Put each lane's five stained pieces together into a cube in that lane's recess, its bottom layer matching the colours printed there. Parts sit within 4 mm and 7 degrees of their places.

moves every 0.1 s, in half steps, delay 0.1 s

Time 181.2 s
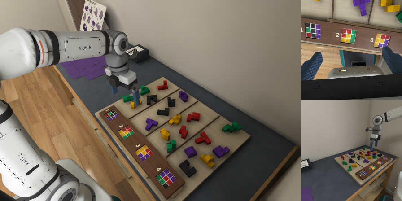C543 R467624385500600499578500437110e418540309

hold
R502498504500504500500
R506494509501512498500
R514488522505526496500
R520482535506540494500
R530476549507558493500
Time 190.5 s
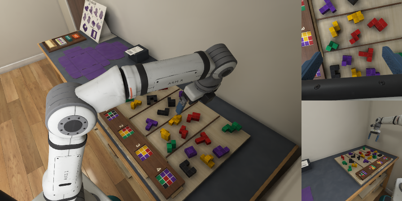C543 R529625371482594528585500552110e452574320

hold
hold
hold
R500502500500500500460
R501506498497506498460
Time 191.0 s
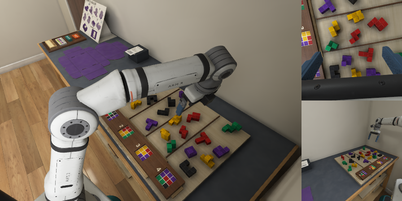C543 R529625370483594528585500552110e452574320

R504512498493516496460
R507524493486532493460
R512536489477548492460
R514548486470564492460
R518556483463576494468
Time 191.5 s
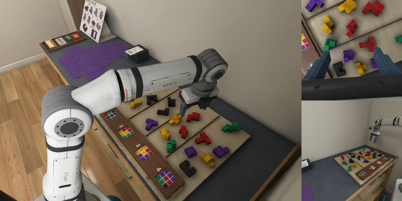C543 R531633368496599515598501521070e448572320

R519560479460582499500
R521564480459582504500
R519562482459582511500
R519562482460582517500
R521562480464582522500
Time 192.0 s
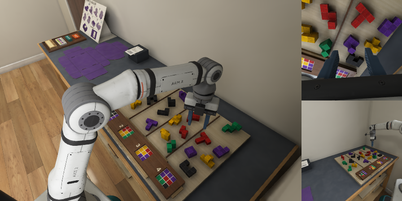C543 R536649363488598482586501449047e461580330

R518560481469580525500
R517552482476570525500
R514544486484558523500
R507530490491542518500
R504518493495526511500
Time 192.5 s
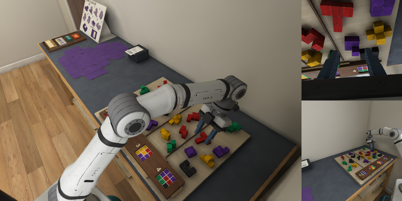C543 R540662359457588479544500410047e481594334

R501508498497512505500
R501502498
hold
hold
hold
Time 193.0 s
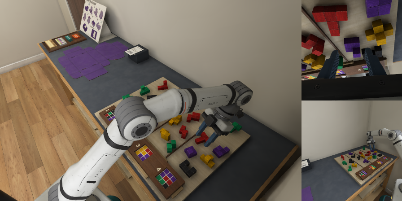C543 R540663359454586480539499408047e482596334

R487522494
R473546489
R468554486
R470550487
R478540490
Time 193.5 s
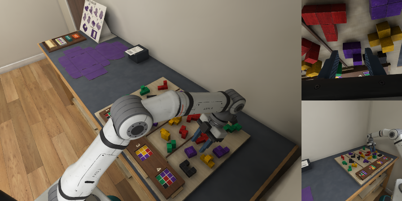C543 R534673356454586480539499408047e479593333

R484528492
R492516497
hold
R500500500
R500500500500500500483
hold
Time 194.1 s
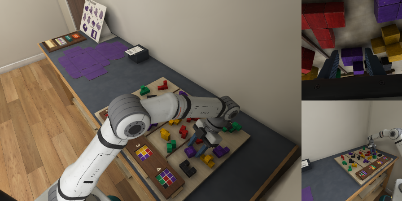C543 R532677355454586480539499408047e479592332

hold
hold
hold
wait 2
R501498498500500500490
hold
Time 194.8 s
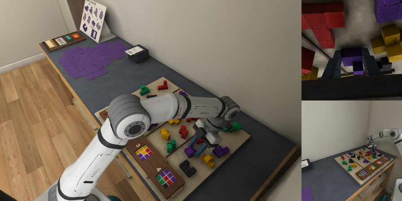C543 R532677355454586480539499408037e479592332

hold
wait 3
R500484500
R500466500
R497442501501500498500
R496428499502502497500
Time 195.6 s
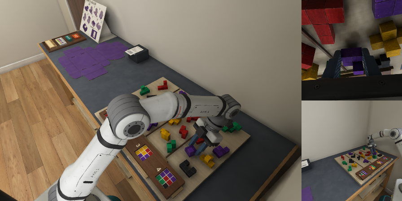C543 R532672355454586480539499408037e477590332

R488440499504508491500
R479462496507516483500
R463482494510526471500
R450490493512538457500
R435494493509548443500
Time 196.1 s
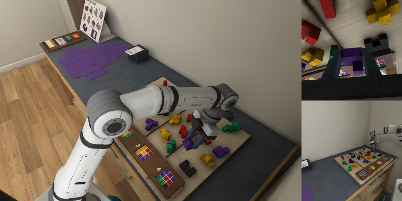C543 R527661354467594491525499403037e459577324

R427494490506554434500
R425494490500554432500
R427496490495552436500
R436498491492548444500
R443498491487544451500
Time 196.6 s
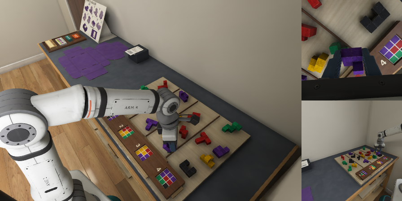C543 R508660352522597494478499403037e419567308

R447498493484542456500
R447498493480542458500
R443498491472546455500
R439498490467550452500
R441496494466548453500
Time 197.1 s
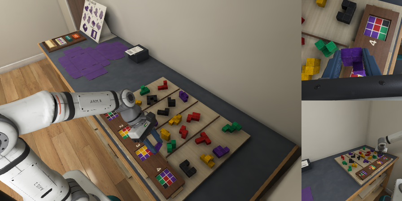C543 R493659350552577462442499418037e418566307

R447496493468542462500
R461502493473532475500
R476508496483522486500
R488516497492512494500
R497520498
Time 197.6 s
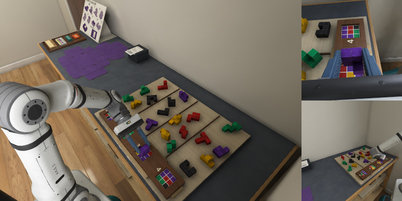C543 R482659349554550432422500438037e424568324

R499514497
R500506500
hold
R500500500
R500500500
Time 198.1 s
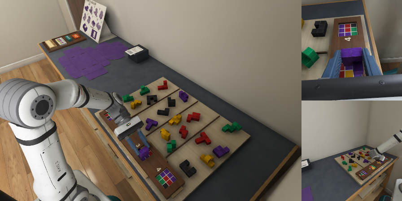C543 R482662349553550432421500439037e425569325

R501508503
R502518504
R501522503
R500518500501500498500
R500514500
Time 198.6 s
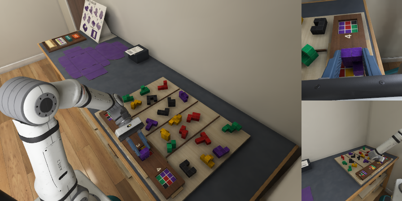C543 R482665349553550432421500439037e426569329

R499510497
R499506497
hold
hold
R500502500500500500510
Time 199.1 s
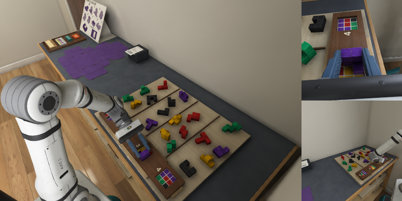C543 R482667349553550432421501439037e426570329

R500500500500500500507
hold
R501500498
R501492498
R500476500
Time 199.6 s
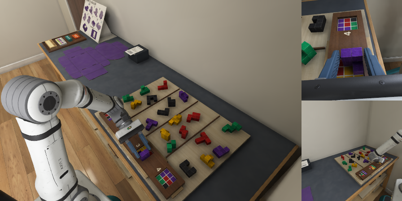C543 R482667349553550432421501439044e426570329

R500460500501500503500
R506450499500502507500
R518458498499502516484
R533476498498504532500
R553490497500500553500
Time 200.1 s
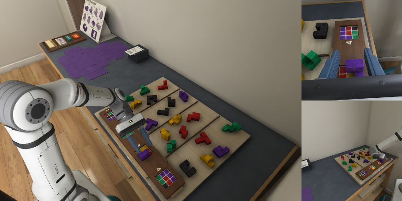C543 R486657349546556431421490440043e425568322

R571496495507494569500
R583496491512482575500
R589496492519470575500
R591496493527458571500
R591494493533448563500
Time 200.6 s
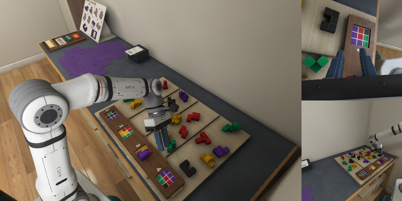C543 R507656347511583445453455424028e436570323

R589494492537438553500
R589494492538432544500
R590494491539426536500
R592496492539420524500
R584496493538422516500
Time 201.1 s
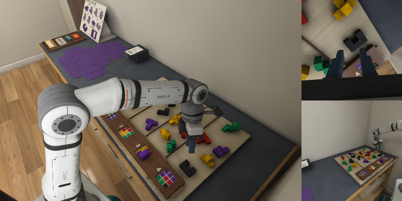C543 R531655345498598480523480405028e449573320

R571496495532430507500
R555500496525444502500
R538504497516462498500
R521510497508478498500
R507518500
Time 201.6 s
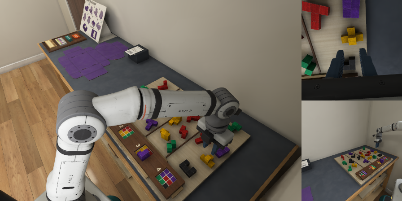C543 R544656343500600499562500422028e457575318

R500518500
hold
hold
R500500500
hold
R500514500
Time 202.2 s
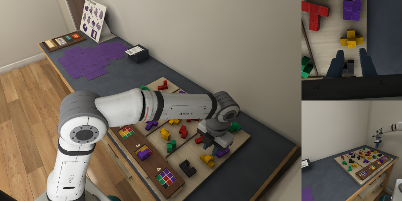C543 R545658344500600499563500422028e457576318

R500536500
R501554498
R501556498
R498546499
R500536500
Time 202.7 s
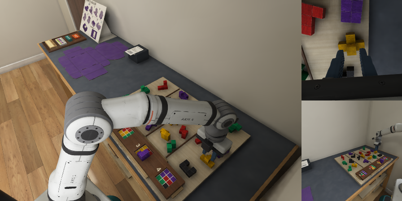C543 R545669343500600499563500422028e460577319

R500522500
hold
hold
hold
R500500500501500498483
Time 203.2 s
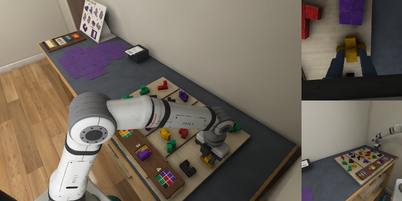C543 R544673343500600499563500422028e461578319

hold
hold
hold
hold
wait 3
R500486500
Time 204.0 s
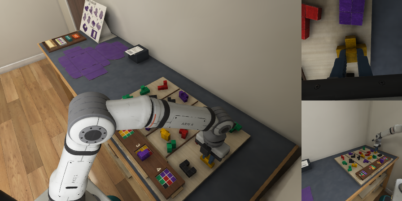C543 R544673343500600500563500422018e461578319

R500470500
R494448501500502500500
R486434503499508502500
R469440506500520500500
R449460512500536500500
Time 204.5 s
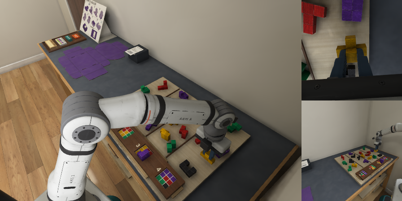C543 R543662344500600499559499419018e455575318

R420482519502554501500
R400494524502568501500
R385500524500578500500
R378500527500584500500
R377500529502586501500
